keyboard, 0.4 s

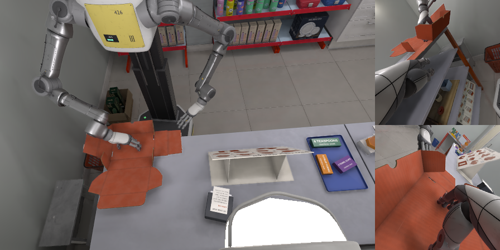R -423 1071 524, 3 99 -10, 100 -3 -1, 104, tips 9 -10 132, 24 112 135, 6 113 136, -11 114 131. L -70 1158 743, -19 97 -18, 70 26 67, 40, tips 30 -105 101, 28 -155 104, 5 -166 110, -19 -157 105. Base. Camera 1886, -6 85 52, 100 7 0

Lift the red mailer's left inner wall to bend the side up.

R> f1 s1 x12 index 1 0 0 middle 1 0 0 L> d4 r28 s37 e2 x1
